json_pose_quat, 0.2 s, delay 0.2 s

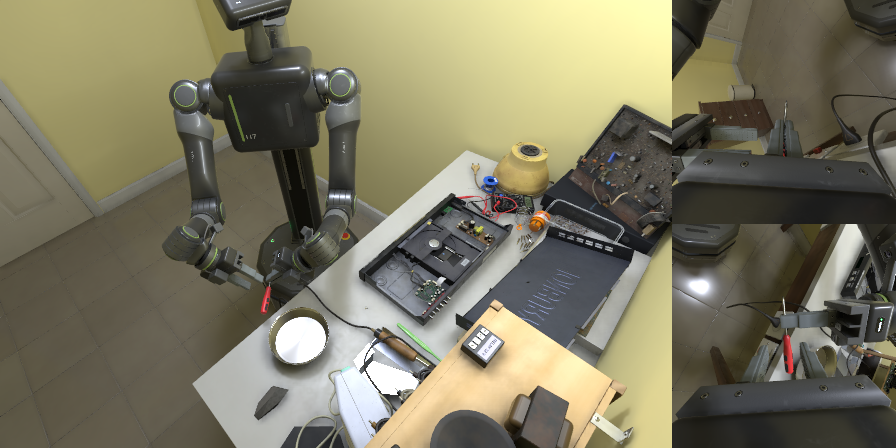R 579 -36 81, 0 60 -80, 7 80 60, 44. L 548 5 46, -7 -76 -65, 2 65 -76, 2. Camera 1127 253 846, -70 -6 -72, 0 100 -9
{"right": {"position": [0.579, -0.036, 0.081], "rotation": [0.012, -0.035, -0.948, -0.317], "gripper": 0.044}, "left": {"position": [0.548, 0.005, 0.046], "rotation": [0.029, -0.024, -0.907, 0.418], "gripper": 0.002}}

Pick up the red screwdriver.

{"right": {"position": [0.580, -0.032, 0.078], "rotation": [0.009, -0.037, -0.947, -0.318]}, "left": {"position": [0.548, 0.005, 0.047], "rotation": [0.029, -0.024, -0.908, 0.418], "gripper": 0.000}}
